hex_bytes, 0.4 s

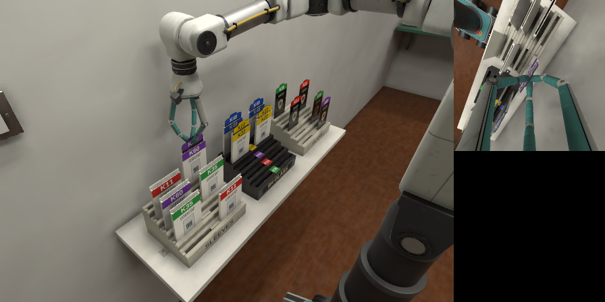R -100 449 648, 1 100 1, -77 0 64, 0, tips 0 -7 199, 4 3 199, -5 3 199. Base. Camera 698, 0 60 80, 100 0 0

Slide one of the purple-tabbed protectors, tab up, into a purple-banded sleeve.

80980980B800800800F2F80078981287C85181E78A85081D800800800
